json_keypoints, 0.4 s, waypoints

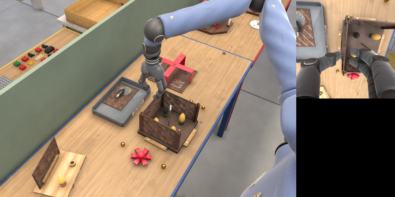R 733 -287 205, -6 0 -100, -99 -12 6, 22, tips 0 -23 177, 15 22 178, -15 21 178. Base. Camera 172 504 1161, 41 -56 -72, -79 -61 2
{"arm": {"points": [739.5, -286.8, 324.9, 753.5, -284.2, 203.9, 711.9, -289.2, 206.3], "thumb": [0.0, -22.9, 176.5], "index": [15.2, 21.5, 178.1], "middle": [-15.2, 21.5, 178.3]}, "base": [0.0, 0.0, 0.000]}

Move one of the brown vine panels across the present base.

{"arm": {"points": [737.9, -286.3, 255.8, 751.0, -284.1, 134.8, 710.9, -288.5, 137.2], "thumb": [0.0, -21.9, 176.5], "index": [15.2, 20.5, 178.1], "middle": [-15.2, 20.5, 178.3]}}
